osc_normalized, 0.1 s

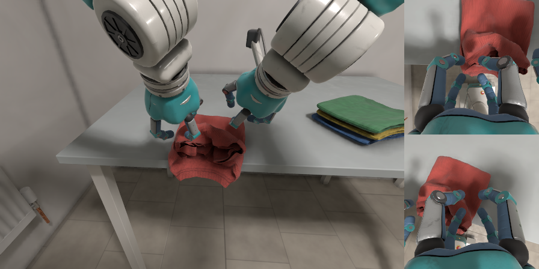R 519 -84 114, 70 15 -69, -31 -81 -49, 35, tips 0 -24 123, 24 0 123, 0 24 123, -24 0 123. L 482 43 98, 54 -2 -84, 56 -74 37, 34, tips 0 23 123, 24 0 123, 0 -24 123, -24 0 123. Base. Head 0 32. Camera 166 0 275, 85 0 -53, 0 -100 0

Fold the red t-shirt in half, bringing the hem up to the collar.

[0.067, 0.007, -0.006, -0.014, 0.036, 0.073, 0.46, 0.000, 0.000, 0.000, 0.000, 0.000, 0.000, 0.000, 0.000, 0.000, 0.000, 0.000, 0.000, 0.035, -0.003, -0.001, -0.001, 0.078, 0.000, 0.45, 0.000, 0.000, 0.000, 0.000, 0.000, 0.000, 0.000, 0.000, 0.000, 0.000, 0.000, 0.000, 0.000, 0.000, 0.000, 0.000, 0.000]
